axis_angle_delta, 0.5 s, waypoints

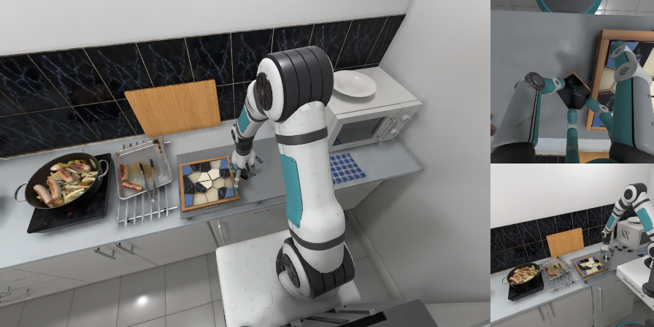R 514 51 127, 0 0 -100, 79 62 0, 50, tips 0 -33 146, 90 -29 145, 20 26 146, -20 27 146, -93 -30 144. Base. Camera 14 170 898, 57 -14 -81, -24 -97 0

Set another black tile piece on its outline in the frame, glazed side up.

position: -4.2 11.9 -0.4; rotation: 0.02 0.01 -1.00 26.1; gripper: 3.5; thumb: 0.0 0.7 -0.3; index: -0.1 0.0 0.1; middle: -0.5 -0.6 -0.2; ring: 0.3 -0.5 -0.2; little: 0.4 0.1 0.1
base: 0.0 0.0 0.0
